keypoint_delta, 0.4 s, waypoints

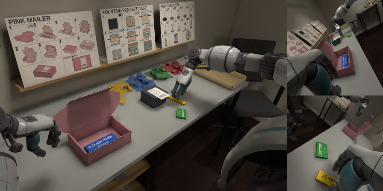R 293 711 1194, -5 100 5, -66 1 -75, 40, tips 21 27 153, 30 88 155, 6 88 154. L -266 582 563, 7 98 16, -45 17 -88, 24, tips 21 -36 153, 30 -80 154, 6 -81 154. Base. Camera 763, 5 52 85, 100 -10 0

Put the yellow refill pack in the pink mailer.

R503534496491499500502499502t501502500i500498500m500498500 L500500500498501496502500504t500500500m500500501 B500500500
